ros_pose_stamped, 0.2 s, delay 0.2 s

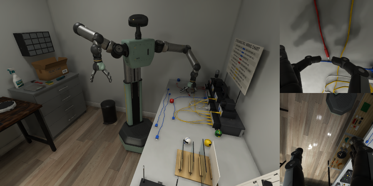R 269 -468 367, 0 0 -100, 42 91 0, 126, tips 0 -75 145, 23 74 147, 0 74 147, -23 74 147. L 385 479 33, -5 -1 -100, 74 67 -5, 24, tips 0 22 128, 23 -103 129, 0 -20 130, -23 -103 129. Base. Camera 1289 -687 764, -77 43 -46, 50 87 -2
right_pose: {position: {x: 0.2693, y: -0.4685, z: 0.3668}, orientation: {x: -0.217, y: -0.976, z: 0.000, w: 0.002}}
right_gripper: {position: 0.1261}
right_thumb: {thumb_x: 0.0000, thumb_y: -0.0753, thumb_z: 0.1451}
right_index: {index_x: 0.0230, index_y: 0.0737, index_z: 0.1467}
right_middle: {middle_x: 0.0000, middle_y: 0.0737, middle_z: 0.1467}
right_ring: {ring_x: -0.0230, ring_y: 0.0737, ring_z: 0.1467}
left_pose: {position: {x: 0.3847, y: 0.4792, z: 0.0331}, orientation: {x: -0.407, y: -0.913, z: 0.016, w: 0.019}}
left_gripper: {position: 0.0238}
left_thumb: {thumb_x: 0.0000, thumb_y: 0.0218, thumb_z: 0.1284}
left_index: {index_x: 0.0230, index_y: -0.1028, index_z: 0.1290}
left_middle: {middle_x: 0.0000, middle_y: -0.0197, middle_z: 0.1303}
left_ring: {ring_x: -0.0230, ring_y: -0.1028, ring_z: 0.1291}
base: {forward: 0.0000, left: 0.0000, turn_left: 0.000}

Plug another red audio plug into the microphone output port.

right_pose: {position: {x: 0.2694, y: -0.4686, z: 0.3667}, orientation: {x: -0.217, y: -0.976, z: 0.000, w: 0.002}}
right_middle: {middle_x: 0.0000, middle_y: 0.0736, middle_z: 0.1468}
right_ring: {ring_x: -0.0230, ring_y: 0.0736, ring_z: 0.1468}
left_pose: {position: {x: 0.3831, y: 0.4826, z: 0.0317}, orientation: {x: -0.241, y: -0.970, z: 0.020, w: 0.012}}
left_thumb: {thumb_x: 0.0000, thumb_y: 0.0220, thumb_z: 0.1286}
left_index: {index_x: 0.0230, index_y: -0.1030, index_z: 0.1294}
left_middle: {middle_x: 0.0000, middle_y: -0.0198, middle_z: 0.1303}
left_ring: {ring_x: -0.0230, ring_y: -0.1032, ring_z: 0.1288}
base: {forward: -0.0001, left: 0.0000, turn_left: 0.000}
